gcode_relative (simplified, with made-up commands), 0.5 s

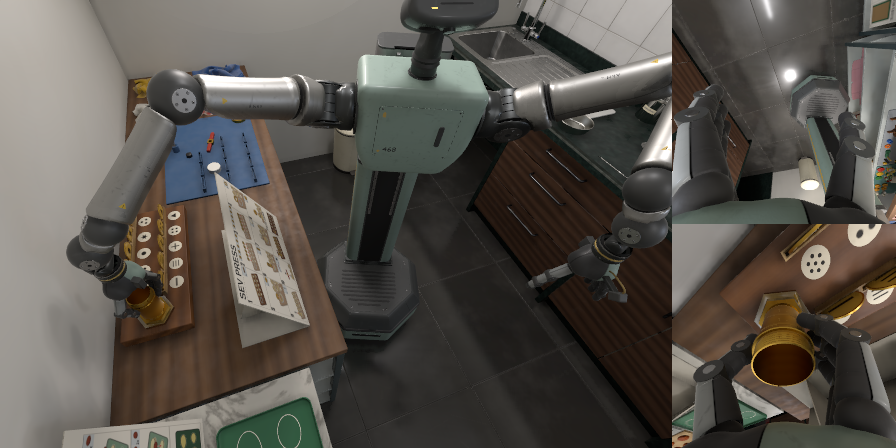R 479 -672 899, -1 2 -100, -98 18 2, 52, tips 0 -37 145, 23 23 146, 0 33 147, -23 27 146. L 434 372 1015, 0 0 -100, 0 -100 0, 126, tips 0 76 145, 23 -74 147, 0 -74 147, -23 -74 147. Base. Camera 822 -192 1706, -61 1 -79, -4 100 4

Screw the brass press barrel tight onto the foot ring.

T1 G91 G1 X0.1 Y3.3 Z0.4 A-0.5 B0.3 C-62.1 S37.9
